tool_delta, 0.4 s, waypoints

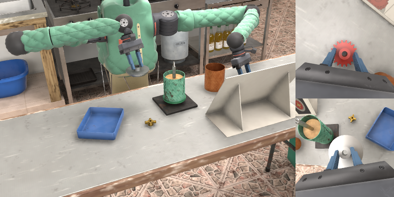R -88 720 1519, 26 89 -37, -82 0 -57, 35. L 482 889 1669, 28 91 -31, -74 0 -67, 52. Camera 919, -3 51 86, 100 5 0

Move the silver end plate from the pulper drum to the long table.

R433526575497499507465 L500500500500500500500
